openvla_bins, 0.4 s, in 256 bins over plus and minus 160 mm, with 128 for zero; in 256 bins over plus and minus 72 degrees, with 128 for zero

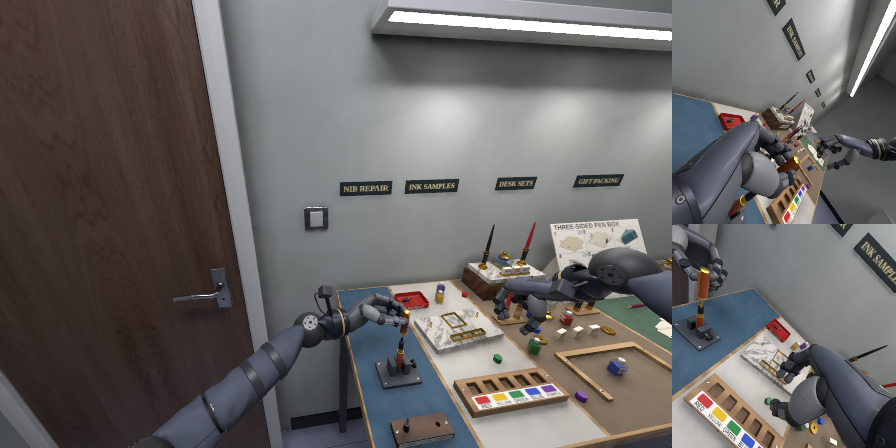R 405 221 524, -1 93 36, -34 -34 88, 30, tips 15 24 124, 24 69 125, 6 69 125, -10 40 66, -22 39 60. L 158 217 546, 95 19 -26, -31 38 -87, 12, tips 15 -31 124, 21 -58 125, 4 -59 125, -12 -56 121, -27 -55 109. Base. Camera 593, 0 -93 -36

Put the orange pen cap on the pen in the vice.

131 128 128 128 126 127 80 128 128 128 128 128 128 128 128 128 128 128 128 128 128 128 128 129 129 128 128 128 0 128 128 128 128 128 128 128 128 128 128 128 128 128 128 128 128 128 128
